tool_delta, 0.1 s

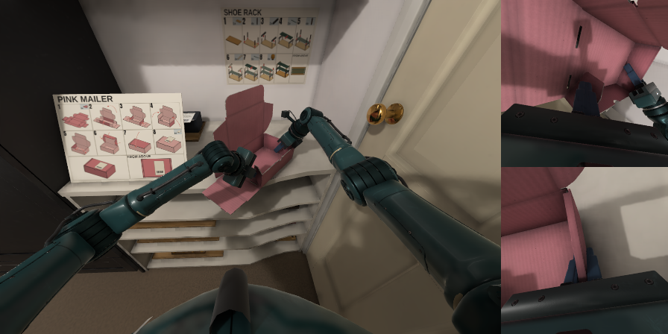R 122 415 622, -42 84 35, 63 -1 78, 9. L 7 392 433, 40 74 53, 45 -67 59, 0. Base. Head -5 40. Camera 1196, 0 64 77, 100 0 0

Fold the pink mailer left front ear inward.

R497500504501501499491 L486514514502496501500 B500500500
